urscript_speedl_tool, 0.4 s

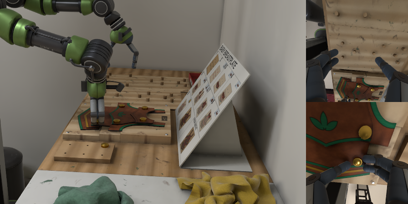R -158 448 1060, 1 100 -1, 19 -1 -98, 25, tips 0 -22 130, 12 20 130, -12 20 130. L -115 349 1423, -1 100 -1, 100 1 -3, 89, tips 0 53 145, 12 -52 147, -12 -53 146. Base. Camera 453, 1 33 94, 100 -4 0

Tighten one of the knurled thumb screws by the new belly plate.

speedl(in_tool([-0.005, 0.002, 0.000, -0.02, 0.03, -2.11]), a=5) # right
rq_move(206) # right
set_thumb([0.000, 0.000, 0.000]) # right
set_index([0.000, 0.000, 0.000]) # right
set_middle([0.000, 0.000, 0.000]) # right
speedl(in_tool([0.000, 0.001, 0.000, 0.00, 0.00, 0.00]), a=5) # left
rq_move(75) # left
set_thumb([0.000, 0.000, 0.000]) # left
set_index([0.000, 0.000, 0.000]) # left
set_middle([0.000, 0.000, 0.000]) # left
set_base([0.000, 0.000, 0.000])
